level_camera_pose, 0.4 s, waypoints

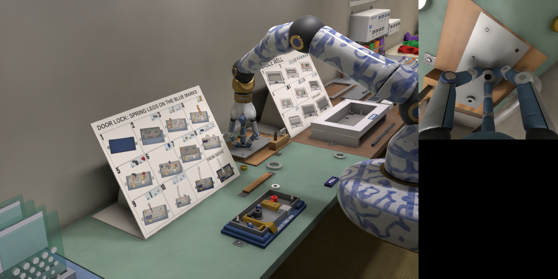R 104 572 1441, 0 100 0, -82 0 58, 23, tips 0 -20 146, 16 9 146, -18 10 146. Base. Camera 1426, -1 36 93, 100 2 0
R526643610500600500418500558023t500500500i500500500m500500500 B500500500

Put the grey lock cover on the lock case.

R526638610500600500418500558007t500518491i478487486m522487486
